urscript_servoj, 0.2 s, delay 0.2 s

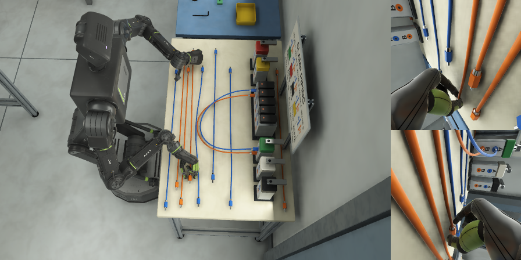R joints -2 24 -34 119 -42 -91 13, 383 -294 12, 5 -79 -61, 100 4 4, 14, tips 14 26 124, 15 67 125, 7 43 74, -10 40 66, -21 39 60. L joints 10 49 -40 120 -7 -101 17, 367 387 17, -17 79 -59, -96 -1 28, 0, tips 14 -38 125, 16 -57 126, 7 -44 70, -10 -40 61, -21 -39 55. Torso joints 452. Base. Camera 449 -786 1607, -3 42 -91, 100 4 -1
servoj([-0.0404, 0.4254, -0.5873, 2.0786, -0.7415, -1.5853, 0.2331]) # right
rq_move(218) # right
set_thumb([0.014, 0.026, 0.124]) # right
set_index([0.015, 0.067, 0.125]) # right
set_middle([0.007, 0.043, 0.074]) # right
set_ring([-0.010, 0.040, 0.066]) # right
set_little([-0.021, 0.039, 0.060]) # right
servoj([0.1818, 0.8469, -0.6917, 2.0882, -0.1248, -1.7661, 0.2889]) # left
rq_move(255) # left
set_thumb([0.014, -0.038, 0.125]) # left
set_index([0.016, -0.057, 0.126]) # left
set_middle([0.007, -0.044, 0.070]) # left
set_ring([-0.010, -0.040, 0.061]) # left
set_little([-0.021, -0.039, 0.055]) # left
set_torso([0.452])
set_base([0.000, 0.000, 0.0000])

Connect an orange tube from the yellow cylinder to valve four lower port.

servoj([-0.0418, 0.4265, -0.5873, 2.0777, -0.7418, -1.5826, 0.2368]) # right
rq_move(221) # right
set_thumb([0.018, 0.028, 0.124]) # right
set_index([0.016, 0.067, 0.125]) # right
set_middle([0.007, 0.044, 0.074]) # right
servoj([0.2993, 0.7965, -0.6859, 1.9984, 0.0487, -1.8881, 0.1049]) # left
set_thumb([0.016, -0.046, 0.123]) # left
set_index([0.017, -0.049, 0.124]) # left
set_middle([0.007, -0.044, 0.067]) # left
set_ring([-0.010, -0.041, 0.059]) # left
set_little([-0.021, -0.040, 0.054]) # left
set_base([0.000, 0.000, -0.0001])
